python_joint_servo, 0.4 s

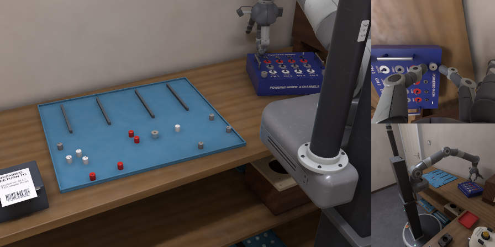R joints 2 64 -24 55 3 75 -28, 777 -171 905, 3 -1 -100, 95 -30 3, 27, tips 0 -27 176, 30 125 157, 0 24 178, -30 124 157. Torso joints 786. Base. Camera -567 600 1549, 79 -28 -55, -33 -94 0
arm.servo_j([0.040, 1.112, -0.426, 0.958, 0.056, 1.310, -0.482])
arm.gripper.move(0.027)
arm.move_thumb(0.000, -0.027, 0.176)
arm.move_index(0.030, 0.125, 0.157)
arm.move_middle(0.000, 0.024, 0.178)
arm.move_ring(-0.030, 0.124, 0.157)
torso.move(0.786)
base.move(0.000, 0.000, 0.000)

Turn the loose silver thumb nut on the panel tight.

arm.servo_j([0.058, 1.158, -0.420, 0.896, 0.042, 1.361, -0.493])
